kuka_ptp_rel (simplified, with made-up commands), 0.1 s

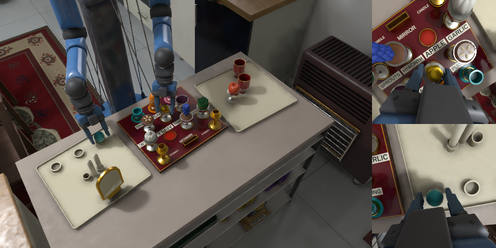R joints 26 -14 107 9 -75 -27, 396 -332 38, 34 0 -94, 0 -100 0, 57. L joints -33 7 90 4 -77 -12, 473 -59 70, 25 -25 -94, -71 -71 0, 52. Torso joints 716. Base. Camera 1229 -521 1029, -51 38 -77, 62 78 -2

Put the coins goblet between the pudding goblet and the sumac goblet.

R: PTP_REL {A1 0.00, A2 -0.04, A3 0.05, A4 0.00, A5 0.00, A6 0.00}
R: GRIP(35.2)
L: PTP_REL {A1 0.00, A2 -0.04, A3 0.07, A4 0.00, A5 -0.01, A6 0.00}
L: GRIP(70.3)
